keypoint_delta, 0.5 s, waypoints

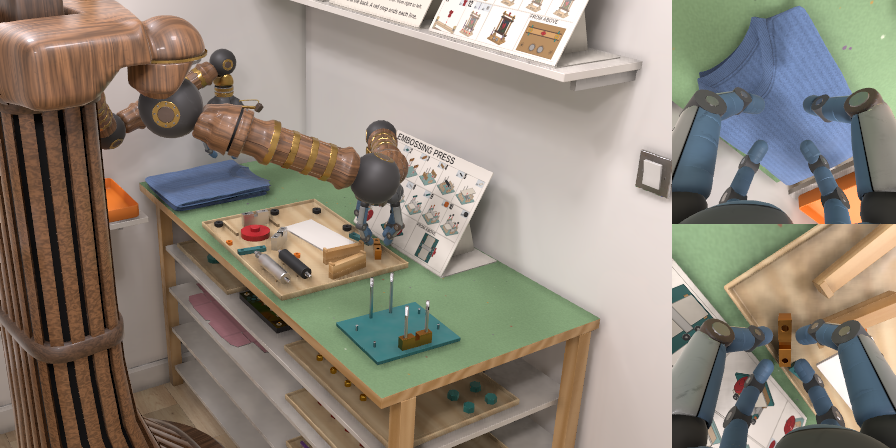R 124 968 2133, 0 100 0, -73 0 69, 46, tips 0 -33 179, 33 0 178, 0 33 179, -33 0 179. L -340 894 2620, 0 100 0, 63 0 -78, 70, tips 0 45 179, 45 0 179, 0 -45 179, -45 0 179. Base. Camera 1030, 0 40 92, 100 -1 0

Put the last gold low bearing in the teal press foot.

R499527500503500499496500505t500500500i499500500m501499500r499500500 L500500500498501504503500497t500500500i500500500m500500500r500500500 B500500500
